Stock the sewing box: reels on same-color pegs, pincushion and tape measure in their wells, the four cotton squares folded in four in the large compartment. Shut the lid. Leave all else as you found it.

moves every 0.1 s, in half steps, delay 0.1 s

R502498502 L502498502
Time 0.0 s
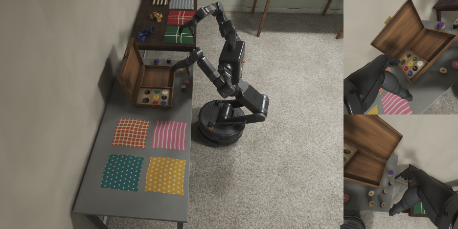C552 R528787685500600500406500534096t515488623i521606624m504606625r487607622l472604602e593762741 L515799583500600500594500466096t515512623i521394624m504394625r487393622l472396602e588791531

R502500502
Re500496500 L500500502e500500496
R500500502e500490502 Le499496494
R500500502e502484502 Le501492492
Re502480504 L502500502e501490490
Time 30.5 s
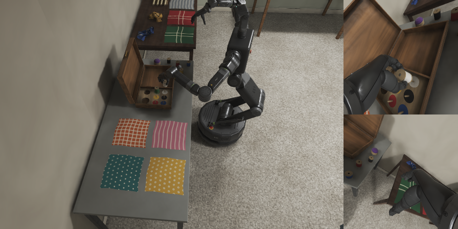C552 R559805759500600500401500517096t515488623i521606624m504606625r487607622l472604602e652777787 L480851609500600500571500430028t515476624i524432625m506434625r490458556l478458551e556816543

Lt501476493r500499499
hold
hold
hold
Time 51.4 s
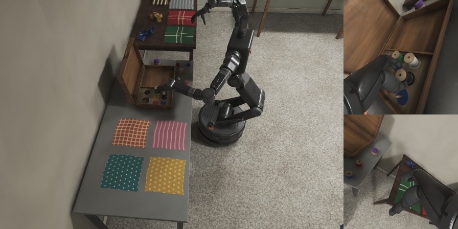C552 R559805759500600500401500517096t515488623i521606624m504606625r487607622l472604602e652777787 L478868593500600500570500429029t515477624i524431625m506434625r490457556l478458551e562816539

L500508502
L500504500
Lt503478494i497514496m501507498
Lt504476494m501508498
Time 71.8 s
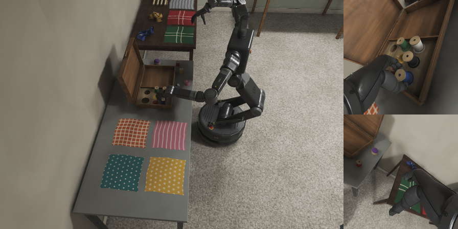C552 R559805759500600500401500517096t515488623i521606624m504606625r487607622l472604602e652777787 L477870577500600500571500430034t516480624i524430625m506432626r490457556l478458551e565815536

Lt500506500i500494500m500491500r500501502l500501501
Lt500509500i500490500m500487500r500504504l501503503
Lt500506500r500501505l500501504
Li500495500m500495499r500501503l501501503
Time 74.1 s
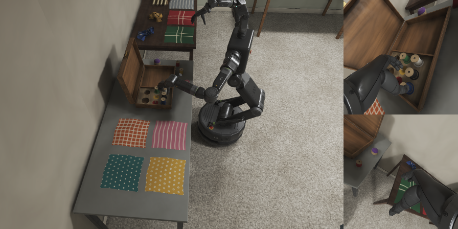C552 R559805759500600500401500517096t515488623i521606624m504606625r487607622l472604602e652777787 L483853591500600499571499430054t515488625i524419625m506418625r490460566l479461559e565810535

L529500576
L529500576
L531500573502500500500
L531500575
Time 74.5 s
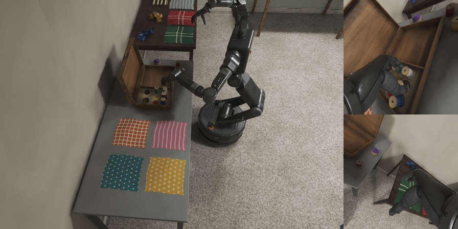C552 R559805759500600500401500517096t515488623i521606624m504606625r487607622l472604602e652777787 L489853607500600500571500430054t515488625i524419625m506418625r490460566l479461559e562814537

L529500576
L529502576
L531502575
L529500574
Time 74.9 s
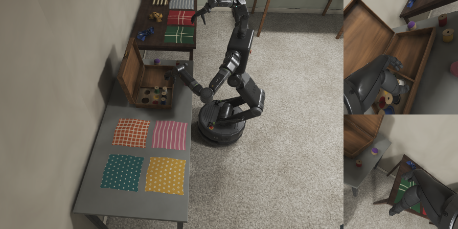C552 R559805759500600500401500517096t515488623i521606624m504606625r487607622l472604602e652777787 L495853622500600500571500430054t515488625i524419625m506418625r490460566l479461559e558819543

L531500575
L531500575
L531500573
L529500574
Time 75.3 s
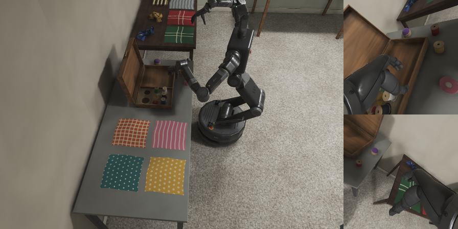C552 R559805759500600500401500517096t515488623i521606624m504606625r487607622l472604602e652777787 L502854637500600500571500430054t515488625i524419625m506418625r490460566l479461559e552825552

L529500574e471520551
L529500574
L531500573
L531502573
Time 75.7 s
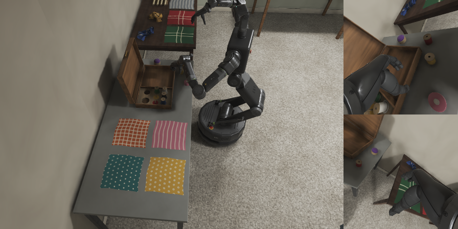C552 R559805759500600500401500517096t515488623i521606624m504606625r487607622l472604602e652777787 L509854655500600500571500430054t515488625i524419625m506418625r490460566l479461559e546830564

L531502571
L531502573
L531502573
L526516566
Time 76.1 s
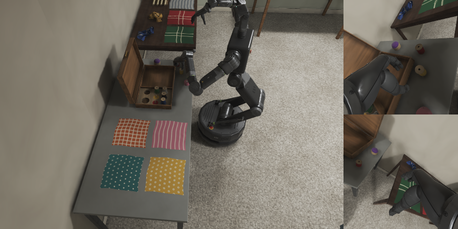C552 R559805759500600500401500517096t515488623i521606624m504606625r487607622l472604602e652777787 L514855668500600500571500430054t515488625i524419625m506418625r490460566l479461559e542834578

L523536554
L516556537
L509570515
L502570502
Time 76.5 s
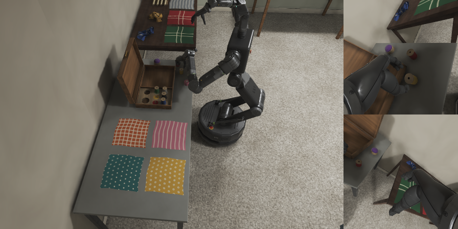C552 R559805760500600499401500517096t515488623i521606624m504606625r487607622l472604602e652777787 L517865677500600500571500430054t515488625i524419625m506418625r490460566l479461559e544840584

L502562498
L500544498
L502528498
L500512498
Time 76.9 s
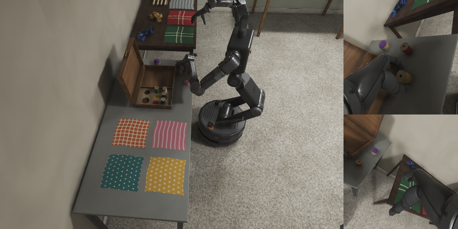C552 R559805759500600499401500517096t515488623i521606624m504606625r487607622l472604602e652777787 L518876677500600500571500430054t515488625i524419625m506418625r490460566l479461559e547844583

hold
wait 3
L500498496
hold
L500498496
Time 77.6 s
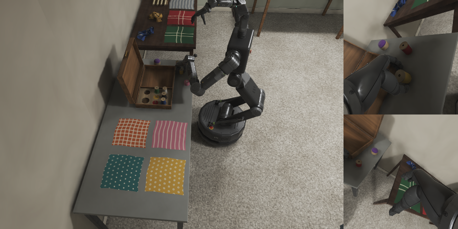C552 R559805759500600499401500517096t515488623i521606624m504606625r487607622l472604602e652777787 L517876677500600500571500430054t515488625i524419625m506418625r490460566l479461559e548844583

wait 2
Lt500499500i500501500m500501500
Lt500495500i500505500m500505500
hold
Lt499495500i500505500m500505500
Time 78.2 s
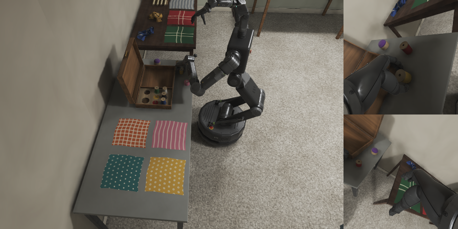C552 R559805759500600499401500517096t515488623i521606624m504606625r487607622l472604602e652777787 L517876676500600500571500430047t516484625i524423625m506422625r490460566l479461559e548844583

Lt499496500i500505500m500504500
Lt500496500i500505500m500504500
Lt500496500i500505500m500504500
Lt500496500i500505500m500504500
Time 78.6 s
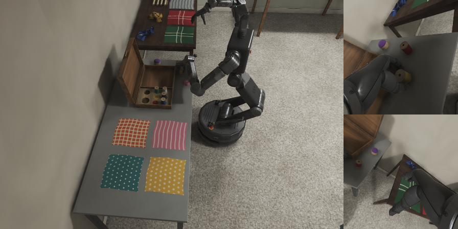C552 R559805759500600499401500517096t515488623i521606624m504606625r487607622l472604602e652777787 L517876676500600500571500430035t515479625i524430625m506428625r490460566l479461559e548844583

Lt500495500i500505500m500504500
Lt500500499i499500500m500504500
Lm500504501
Lt500497499i500502499m500499500
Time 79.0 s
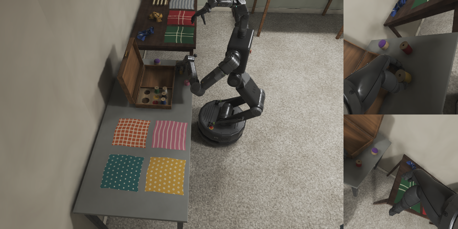C552 R559805759500600499401500517096t515488623i521606624m504606625r487607622l472604602e652777787 L517876676500600500571500430034t515480624i523430626m506432626r490460566l479461559e548844583

Lt501487498i500507499m500503499r500500499l500500499
Lt501482497i499509498m500505497r500500497l501500497
Lt501486498
Lt502485497i499510498m500506498r500500497l501500497
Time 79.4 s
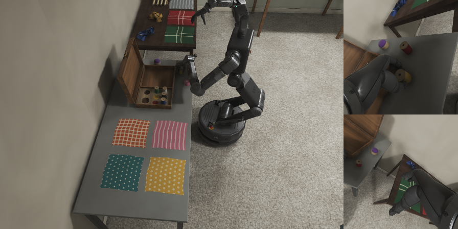C552 R559805759500600499401500517096t515488623i521606624m504606625r487607622l472604602e652777787 L517876676500600500571500430030t514476624i524431625m506432625r490460563l479461557e548844583

Lt502484496m500506498r500500497l500500497
hold
Lr500500497l500499498
Ll500499498
L500496498i498510497r500499497
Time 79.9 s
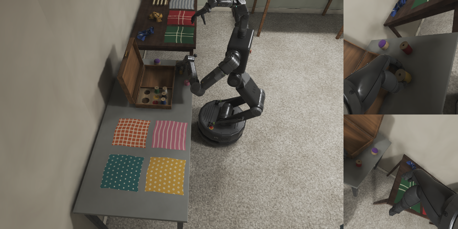C552 R559805759500600499401500517096t515488623i521606624m504606625r487607622l472604602e652777787 L517876676500600500571500430030t514476624i525431626m506432625r490460559l479460554e548844583

L502488498
L502476498t503484496l500499499
L500460498r499499499l500499499
L498446498e478476504
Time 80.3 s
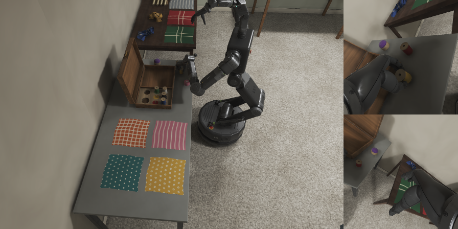C552 R559805759500600499401500517096t515488623i521606624m504606625r487607622l472604602e652777787 L518873676500600500571500430030t515476624i524431625m506432625r490459557l478460552e546843583

L500430498
L497424494i498511497r500499499l500499499
L493424485
L483434473t502482496m500507498r500499499
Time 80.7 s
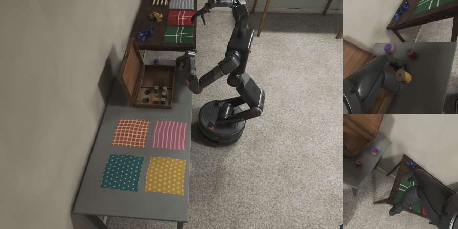C552 R559805759500600499401500517096t515488623i521606624m504606625r487607622l472604602e652777787 L517857675500600500571500430030t515476624i524431625m506432625r490458556l478458551e541837584

L472456454
L462478439i498512497
L457492432
L458496434
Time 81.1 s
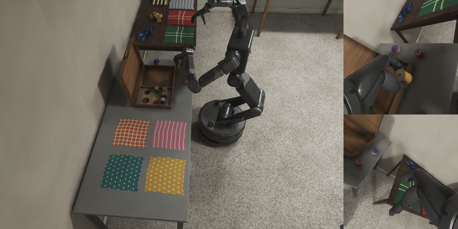C552 R559805759500600499401500517096t515488623i521606624m504606625r487607622l472604602e652777787 L509851665500600500571500430030t515476624i524431625m506432625r490457556l478458551e541832576

L458498434
L458500434
L457498432
L458498434
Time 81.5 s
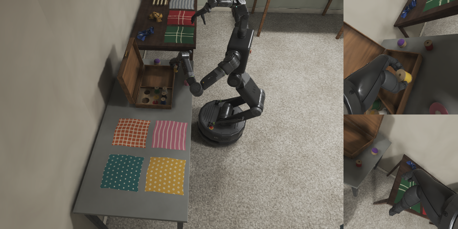C552 R559805759500600499401500517096t515488623i521606624m504606625r487607622l472604602e652777787 L502851653500600500571500430030t515476624i524431625m506432625r490457556l478458551e545829565

L458498434500500502500
L458500434
L457498432
L458498434
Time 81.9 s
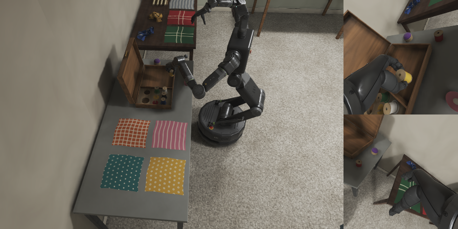C552 R559805759500600500401500517096t515488623i521606624m504606625r487607622l472604602e652777787 L493851640499600500571501430030t515476624i524431625m506432625r490457556l478458551e548826557

L458498434
L458498436
L458498434
L458498434
